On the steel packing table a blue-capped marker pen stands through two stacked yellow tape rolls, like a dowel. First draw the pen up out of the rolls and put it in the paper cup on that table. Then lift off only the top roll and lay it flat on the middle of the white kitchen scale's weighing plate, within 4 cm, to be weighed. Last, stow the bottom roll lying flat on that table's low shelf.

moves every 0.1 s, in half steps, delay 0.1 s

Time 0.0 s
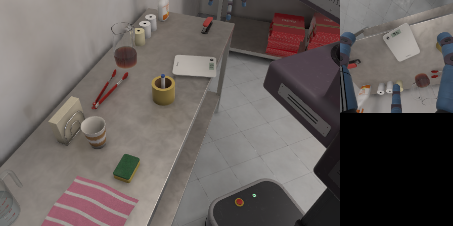C547 R560637536500600500409500458142t500418647i571541647m429541647e570575513

hold
R490500493t500506500i495497500m505497500
R474500481t500512500i490494500m510494500
R454500466t500511500i490494500m510494500
R433500453t500509499i491495499m509495499
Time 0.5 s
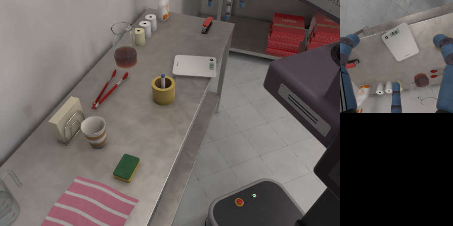C547 R559637534500600500409500458135t500424647i565538647m435538647e569575512

R418500442t500506500i491495500m509495500
R407500435t500505500i490495500m510495500
R405500430t500506500i490494500m510494500
R403500429t500507500i490494500m510494500
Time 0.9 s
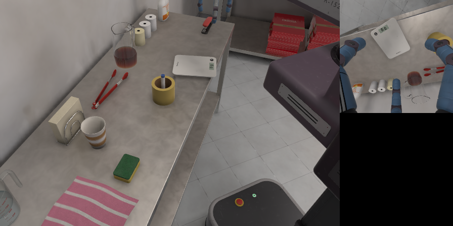C547 R543637523500600500409500458107t500435647i552530647m448530647e557575503

R403500429t500508500i490494500m510494500
R401500429t500508500i490494500m510494500
R401500429t500508500i490494500m510494500
R400500430t500508500i490494500m510494500
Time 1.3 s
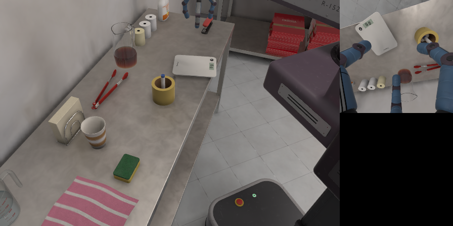C547 R525637510501600500409501458082t500445647i540523647m460523647e543575492

R400500430t500509500i489494500m511494500
R400500430t500510500i490494500m510494500
R406500432t500512500i495497500m505497500
R411500436t500512500i496498500m504498500
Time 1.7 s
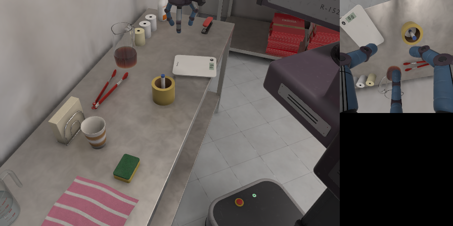C547 R509637499501600500409501458059t500455647i530517647m470517647e527575482

R423500444t500512500
R439500455t500508498i487493496m513493496
R461500471t500502500i499500500m501500500
R481500486t500501500i502501500m498501500
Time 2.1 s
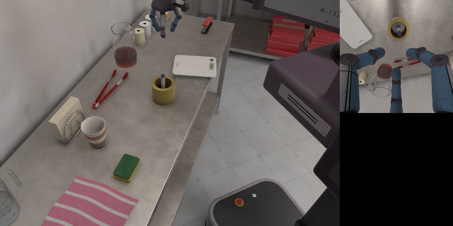C547 R494637488500600500409501458037t500470646i521513645m479513645e514575474

hold
hold
R500500500
hold
R500504500
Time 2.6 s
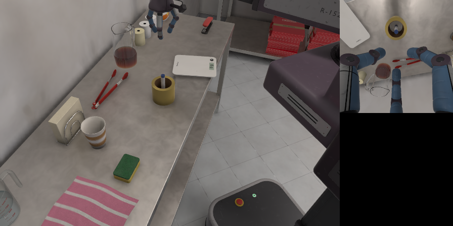C547 R492637487500600500409500458044t500470646i526515646m474515646e512575472

R500512500e500512500
R500524500e500524500
R500538500e500538500
R500552500e500546500
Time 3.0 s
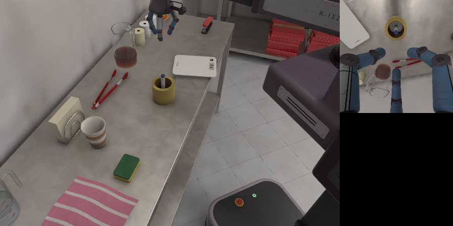C547 R492639487500600500409500458044t500470646i526515646m474515646e512577472

R500564500e500552500
R500568500e500554500
R500566500e500554500
R500566500e500554500
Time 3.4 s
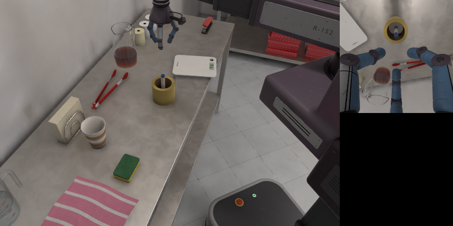C547 R492649487500600500409500458044t500470646i526515646m474515646e512586472

R500566500e500554500
R500568500e500554500
R500566500e500554500
R499566502e500554500
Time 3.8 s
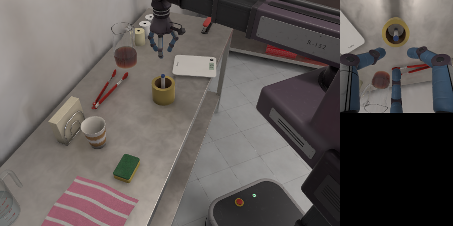C547 R492659487500600500409500458044t500470646i526515646m474515646e512596472

R499566502e500554500
R500566500e500554500
R500566500e500554500
R500566500e500554500
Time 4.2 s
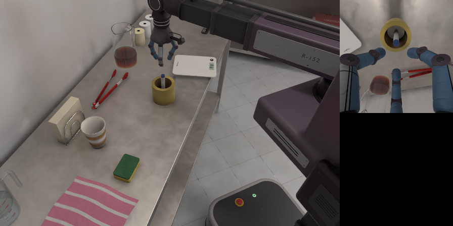C547 R492669487500600500409500458044t500470646i526515646m474515646e512606472

R500564500e500554500
R500556500e500554500
R500542500e500542500
hold
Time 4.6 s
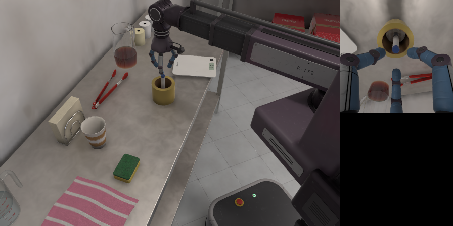C547 R492679487500600500409500458044t500470646i526515646m474515646e512616472

hold
hold
hold
hold
R502504501
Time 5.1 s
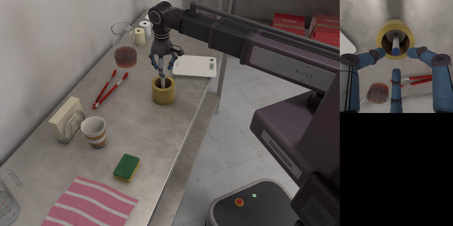C547 R492681487500600500409500458044t500470646i526515646m474515646e512619472

R502516501e500516500
R500532500e500532500
R500548500e500544500
R500556500e500552500
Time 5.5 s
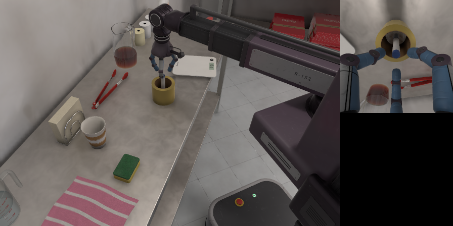C547 R492684487500600500409500458044t500470646i526515646m474515646e512621472

R500554500e500554500
R500540500e500540500
hold
hold
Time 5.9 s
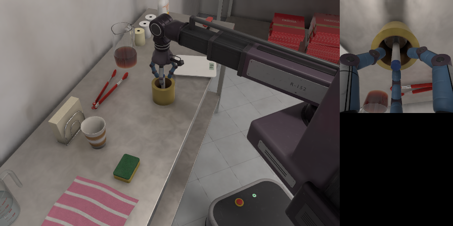C547 R492693487500600500409500458044t500470646i526515646m474515646e512631472

hold
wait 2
Rt500503500i497498500m503498500
Rt500504500i496498500m504498500
Rt500505500i496498500m504498500
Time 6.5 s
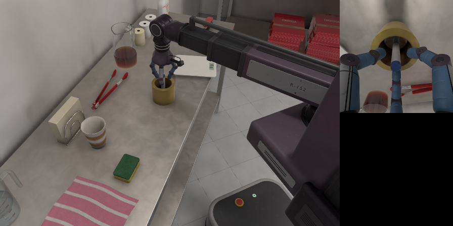C547 R492693487500600500409500458041t500471646i525514646m475514646e512631472

Rt500504500i496498500m504498500
Rt500504500i496498500m504498500
Rt500504500i496498500m504498500
Rt500504500i496497500m504497500
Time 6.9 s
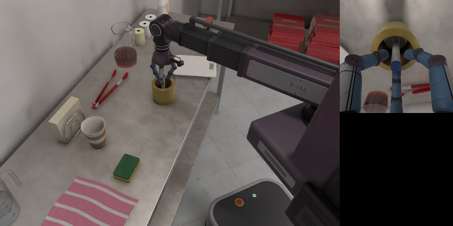C547 R492693487500600500409500458030t500477646i520512646m480512646e512631472

Rt500504500i496497500m504497500
Rt500504500i496497500m504497500
Rt500504500i496498500m504498500
Rt500504500i496498500m504498500
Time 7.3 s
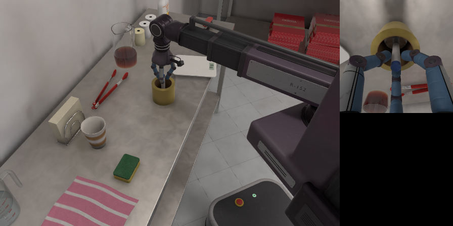C547 R492693487500600500409500458020t500482646i516509647m484509647e512631472

Rt500504500i496498500m504498500
Rt500504500i496498500m504497500
Rt500501499i499499499m501499499
Rt500506497i492495495m509495495
Rt500512494i485491490m515491490
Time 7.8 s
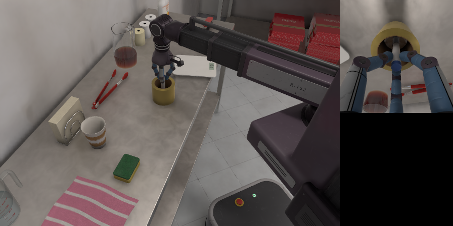C547 R492693487500600500409500458014t500485647i513508647m487508647e512631472

Rt500515492i481490488m519489488
Ri482490489
hold
Rt500513493
